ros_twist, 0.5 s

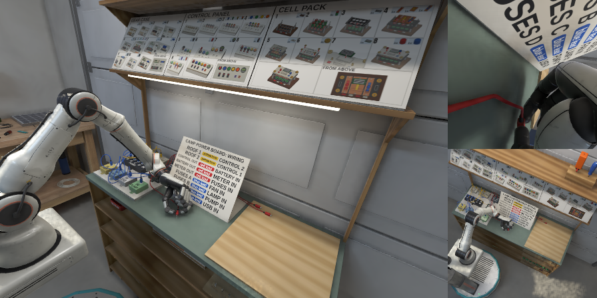R 500 -229 12, -62 -53 -58, 64 -77 1, 0, tips 24 52 154, 26 81 156, 9 61 93, -14 58 83, -30 58 75. Base. Camera 6 -764 662, 77 49 -40, 56 -83 6

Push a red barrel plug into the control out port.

twist: {linear: {x: -0.001, y: 0.050, z: 0.176}, angular: {x: 0.08, y: -0.59, z: 0.04}}
gripper: {position: 0.000}
thumb: {thumb_x: -0.001, thumb_y: -0.010, thumb_z: 0.006}
index: {index_x: -0.002, index_y: 0.012, index_z: 0.006}
middle: {middle_x: 0.000, middle_y: 0.005, middle_z: -0.005}
ring: {ring_x: -0.002, ring_y: 0.004, ring_z: -0.004}
little: {little_x: -0.001, little_y: 0.001, little_z: -0.004}
cmd_vel: {linear: {x: 0.000, y: 0.000}, angular: {z: 0.000}}
